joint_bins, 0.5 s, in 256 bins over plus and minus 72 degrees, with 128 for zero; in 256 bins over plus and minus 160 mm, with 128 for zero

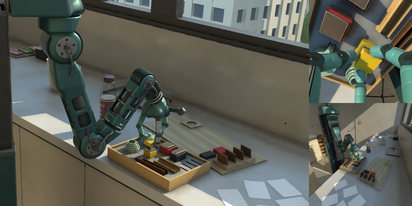R joints -6 10 136 12 -107 169, 413 59 964, 0 0 -100, -91 -42 0, 28, tips 0 -15 148, 22 13 152, -23 13 152. Torso joints 695. Base. Camera -145 -1353 1663, 34 87 -35, 94 -34 7

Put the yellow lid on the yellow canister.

128 126 125 127 132 128 23 128 127 128 129 128 129 127 128 129 128 128 128 128
